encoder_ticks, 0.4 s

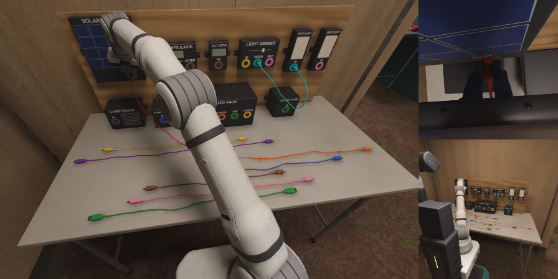R joints -29 41 46 -7 63 33, 746 352 232, 50 15 -85, 0 -99 -17, 13. Torso joints 275. Base. Head -8 44. Camera 5 139 550, 71 -10 -70, -14 -99 0
1718,2511,2571,1966,2761,2424,13,275,0,0,2048,1956,2549

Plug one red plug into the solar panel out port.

1717,2513,2567,1965,2771,2423,28,274,0,0,2048,1956,2549
